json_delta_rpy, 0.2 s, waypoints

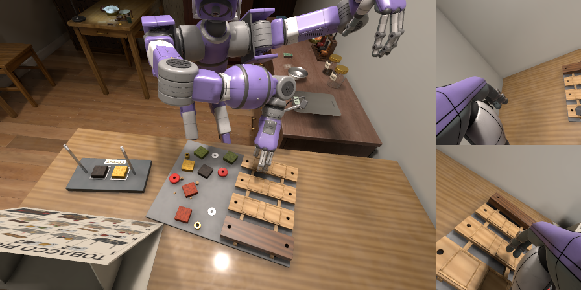R 498 58 900, 0 0 -100, 83 -56 0, 84, tips 14 -3 124, 24 96 125, 7 96 125, -10 40 66. L 419 300 1215, 0 0 -100, -100 0 0, 96, tips 15 12 123, 21 -106 124, 4 -106 125, -13 -107 122. Base. Camera 837 -228 1438, -61 22 -76, 29 96 4

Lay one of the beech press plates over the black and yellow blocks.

{"right": {"position": {"x": 6.6, "y": 27.0, "z": -18.0}, "rotation": {"roll": 0.3, "pitch": -0.3, "yaw": -0.9}, "thumb": {"thumb_x": 0.0, "thumb_y": 0.1, "thumb_z": 0.0}, "index": {"index_x": -0.1, "index_y": -0.3, "index_z": -0.1}, "middle": {"middle_x": 0.0, "middle_y": 0.2, "middle_z": 0.0}, "ring": {"ring_x": 0.0, "ring_y": 0.0, "ring_z": 0.1}}, "left": {"position": {"x": 0.0, "y": -0.2, "z": 0.0}}, "base": {"forward": -0.2, "left": -0.1, "turn_left": 0.0}}
